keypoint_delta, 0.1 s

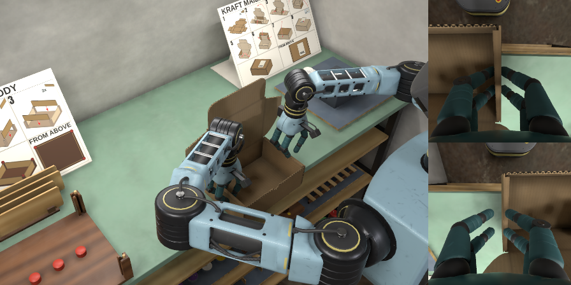R 211 918 951, -3 100 0, -77 -2 -64, 17, tips 19 -17 131, 19 17 130, -19 14 129, -19 -17 131. L 27 943 799, 0 100 0, -77 0 -64, 2, tips 19 7 131, 19 -12 131, -19 -11 131, -19 7 130. Base. Camera 1808, 0 69 73, 100 0 0

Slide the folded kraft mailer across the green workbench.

R498504503512500501505502496t500500500i500501501m500510507r500500500 L499501501503499503496499497t500474485i500541469m500541468r500460462 B500500500
